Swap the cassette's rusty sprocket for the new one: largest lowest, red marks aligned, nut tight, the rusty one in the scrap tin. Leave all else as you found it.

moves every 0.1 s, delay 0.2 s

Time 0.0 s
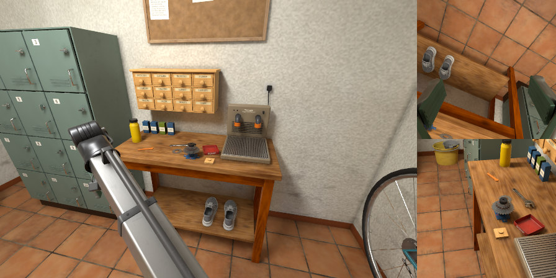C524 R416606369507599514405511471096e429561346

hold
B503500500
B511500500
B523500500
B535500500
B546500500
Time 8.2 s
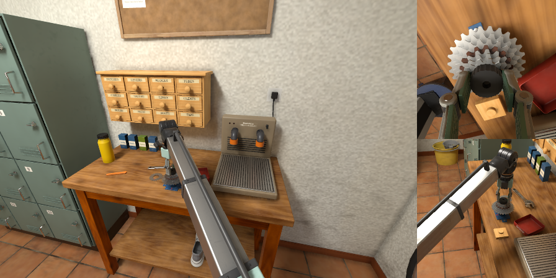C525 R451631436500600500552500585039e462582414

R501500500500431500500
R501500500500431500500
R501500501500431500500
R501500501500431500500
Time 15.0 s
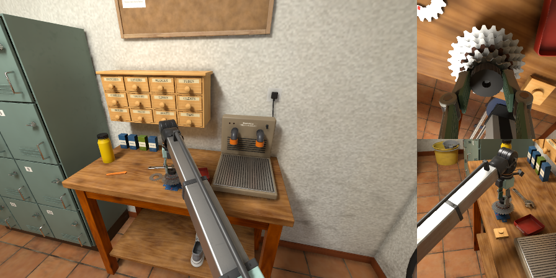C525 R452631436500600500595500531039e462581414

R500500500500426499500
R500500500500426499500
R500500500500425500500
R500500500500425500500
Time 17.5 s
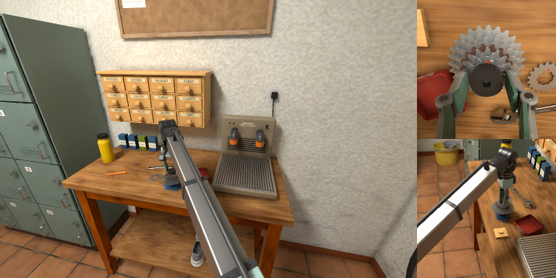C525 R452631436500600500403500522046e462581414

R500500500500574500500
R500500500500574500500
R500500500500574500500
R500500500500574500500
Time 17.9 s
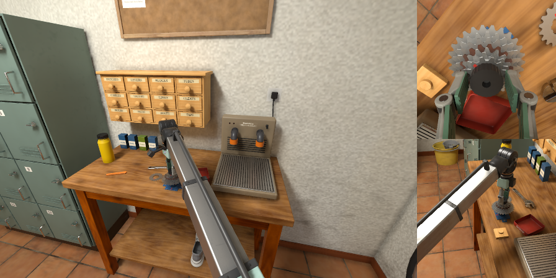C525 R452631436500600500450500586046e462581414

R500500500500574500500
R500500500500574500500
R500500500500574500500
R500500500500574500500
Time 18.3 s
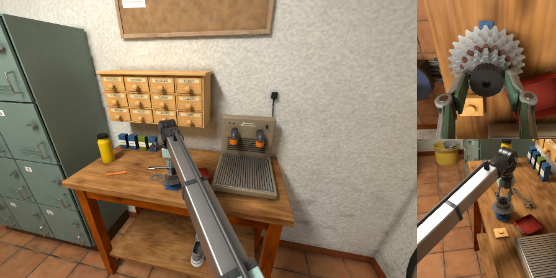C525 R452631436500600500530500596046e462581414

R500500500500573500500
R500500500500573500500
R500500500500574500500
R500500500500574500500
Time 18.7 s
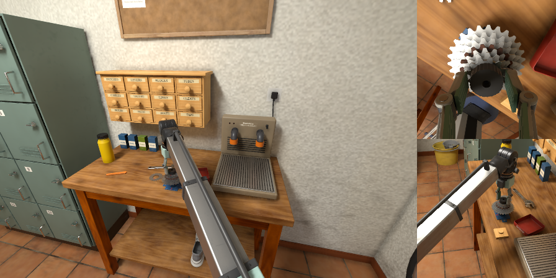C525 R452631436500600500590500543046e462581414

R500500500500574500500
R500500500500574500500
R500500500500574500500
R500500500500574500500
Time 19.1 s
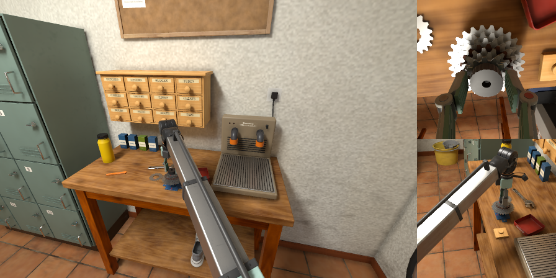C525 R452631436500600500593500463046e462581414

R500500500500574500500
R500500500501574500500
R500500500501574500500
R500500500500574500500
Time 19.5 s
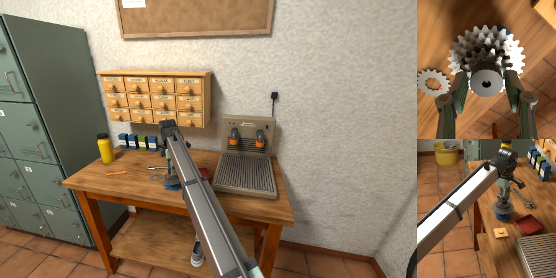C525 R452631436500600500536500407046e462581414

R500500500500574500500
R500500500500570500500
R500500500500551500500
hold
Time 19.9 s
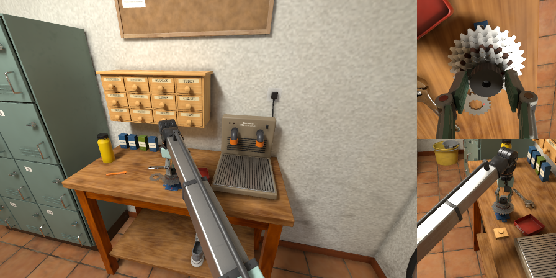C525 R452631436500600500455500411046e462581414

R500500500500511500500
hold
hold
hold
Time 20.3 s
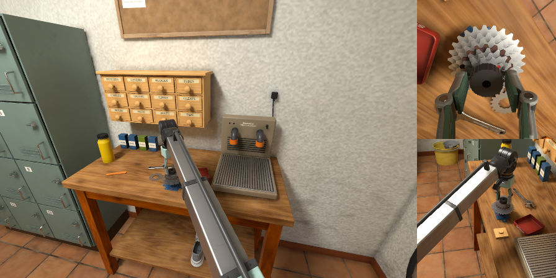C525 R452631436500600500421500438046e462581414

R500500500500498500460
R500500500500493500460
R500500500500473500460
R500500500500452500460
R500500500500436500490
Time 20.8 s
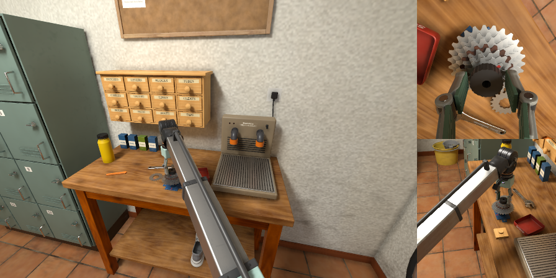C525 R452631436500600500422500437044e462581414

R500500500500429500490
R500500500500427500490
R500500500500426500500
R500500500500426500500
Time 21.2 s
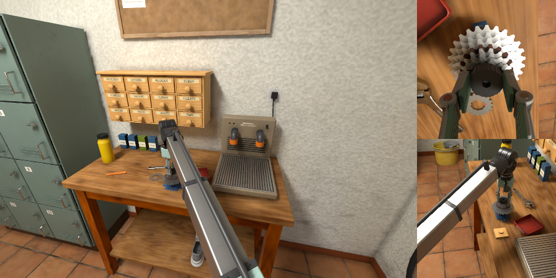C525 R452631436500600500462500408039e462581414

R500500500500425500500
R500500500500425500500
R500500500500425500500
R500500500500426500500
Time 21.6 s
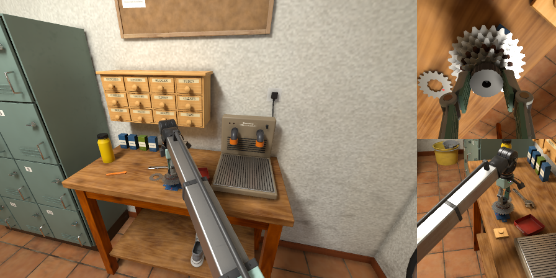C525 R452631436500600500542500409039e462581414

R500500500500426500500
R500500500500426499500
R500500500500425499500
R500500500500425499500
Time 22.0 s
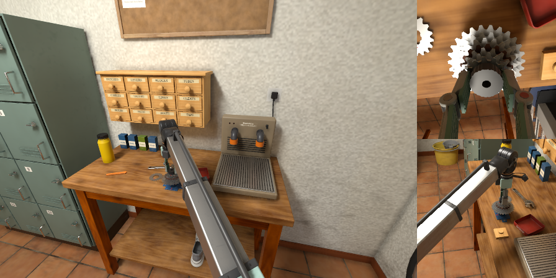C525 R452631436500600500598500480039e462581414

R500500500500425499500
R500500500500426499500
R500500500500426500500
R500500500500426500500
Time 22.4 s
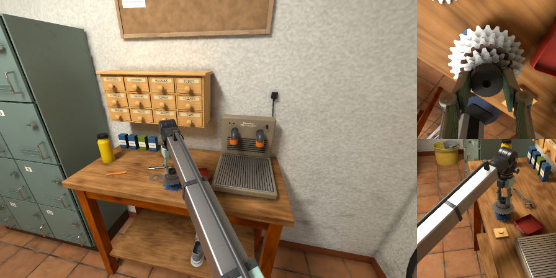C525 R452631436500600500581500559039e462581414

R500500500500425500500
R500500500500425500500
R500500500500425500500
R500500500500426500500
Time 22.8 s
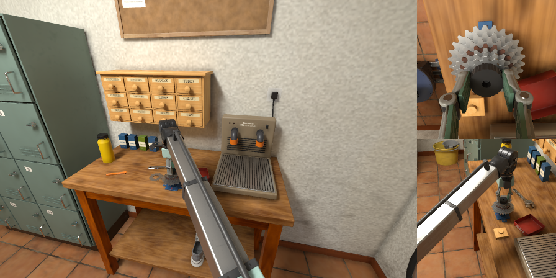C525 R452631436500600500511500599039e462581414

R500500500500426500500
R500500500500426500500
R500500500500425500500
R500500500500425500500
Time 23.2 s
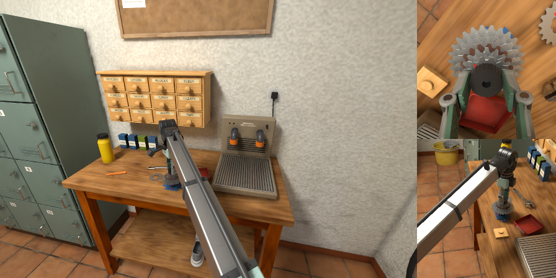C525 R452631436500600500434500575039e462581414

R500500500500429500500
R500500500500449500500
R500500500500471500500
hold
